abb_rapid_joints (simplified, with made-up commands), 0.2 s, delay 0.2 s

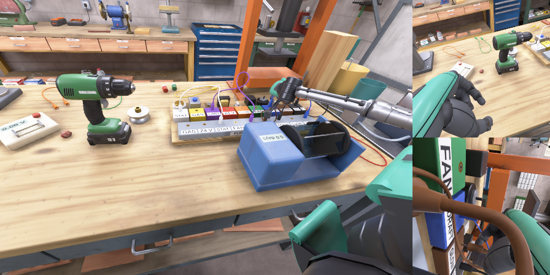R joints 102 90 -106 92 23 -52 18, 490 -698 81, -5 -83 -55, 100 -9 4, 3, tips 16 33 125, 17 57 126, 6 45 63, -10 43 56, -22 42 50. L joints 52 66 0 106 102 -97 25, 428 297 283, -15 -45 -88, -95 31 0, 11, tips 15 -28 124, 15 -65 125, 6 -43 74, -10 -40 66, -21 -39 60. Torso joints 246. Base. Head -32 36. Camera 128 -46 406, 62 -43 -66, -52 -85 6
T_ROB_R: MoveAbsJ [102.0,90.5,-105.8,91.8,22.6,-52.3,18.4], v10, fine, tool0;
T_ROB_R: g_MoveTo 2.7;
T_ROB_R: Set_thumb [15.6,33.2,124.5];
T_ROB_R: Set_index [16.8,56.6,125.6];
T_ROB_R: Set_middle [6.3,45.4,62.8];
T_ROB_R: Set_ring [-10.0,43.4,55.7];
T_ROB_R: Set_little [-22.0,41.8,50.3];
T_ROB_L: MoveAbsJ [52.2,65.7,-0.1,106.3,101.5,-97.3,24.7], v10, fine, tool0;
T_ROB_L: g_MoveTo 10.9;
T_ROB_L: Set_thumb [15.2,-28.4,124.4];
T_ROB_L: Set_index [15.5,-65.3,125.1];
T_ROB_L: Set_middle [6.1,-43.3,73.7];
T_ROB_L: Set_ring [-9.7,-40.3,65.7];
T_ROB_L: Set_little [-21.0,-38.9,59.5];
Set_torso [246.1];
Set_base [0.0,0.0,0.0];
Set_head [-31.6,35.5];

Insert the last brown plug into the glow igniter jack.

T_ROB_R: MoveAbsJ [101.5,90.1,-106.1,91.3,22.0,-51.9,19.3], v10, fine, tool0;
T_ROB_R: g_MoveTo 0.5;
T_ROB_R: Set_thumb [16.7,44.7,121.3];
T_ROB_R: Set_index [18.2,45.8,121.8];
T_ROB_R: Set_middle [6.3,44.6,62.4];
T_ROB_R: Set_ring [-10.2,43.6,55.6];
T_ROB_R: Set_little [-21.6,41.9,50.3];
T_ROB_L: MoveAbsJ [52.3,65.7,-0.2,106.3,101.5,-97.3,24.7], v10, fine, tool0;
T_ROB_L: g_MoveTo 10.7;
T_ROB_L: Set_thumb [15.4,-28.8,124.3];
T_ROB_L: Set_index [14.8,-64.8,125.2];
T_ROB_L: Set_middle [5.8,-43.7,73.3];
T_ROB_L: Set_ring [-9.7,-40.3,65.1];
T_ROB_L: Set_little [-20.8,-38.9,59.6];
Set_base [0.0,0.1,0.0];
